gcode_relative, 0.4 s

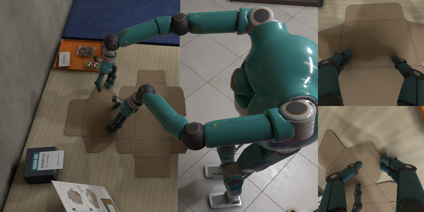R 711 -186 27, 23 27 -93, -56 -75 -36, 41, tips 0 -29 145, 12 29 146, -12 29 146. L 667 -15 21, 64 -3 -77, -12 -99 -5, 97, tips 0 58 146, 12 -53 147, -12 -60 146. Base. Camera 552 753 1171, -7 -58 -81, -100 5 4

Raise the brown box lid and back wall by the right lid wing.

T1 G91 G1 X-5.6 Y-2.7 Z3.7 A9.6 B-9.0 C-0.2 S24.4
T1 M100 (index) 0.0 -1.2 0.8
T1 M100 (middle) 0.0 -1.3 0.3
T2 G91 G1 X-0.1 Y-0.2 Z-0.8 A0.1 B0.2 C0.2 S96.0
T2 M100 (thumb) 0.0 2.8 -0.3
T2 M100 (index) 0.0 -1.2 -0.2
T2 M100 (middle) 0.0 -1.4 -0.2
